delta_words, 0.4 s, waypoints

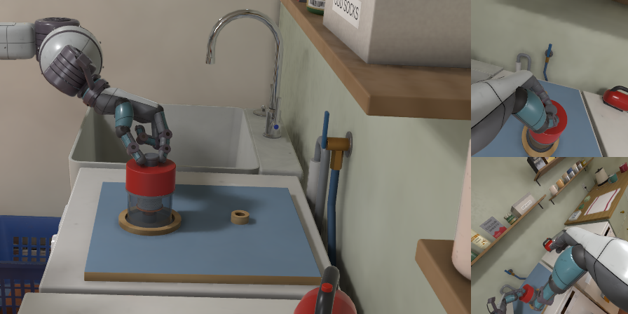R -517 333 1234, 75 32 58, 60 4 -80, 119, tips 21 -14 152, 30 130 154, 6 130 155. L -135 546 1496, 32 71 -63, -90 2 -44, 12, tips 26 -34 153, 24 -79 155, 9 -55 79. Camera 1561, 2 34 94, 100 -7 0

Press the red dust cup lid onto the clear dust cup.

R right 4 down 1 near 1 tipaway 0 L right 1 near 1 tipaway 1 ccw 1 tipleft 2 close 12t498472491i504527490m500500500
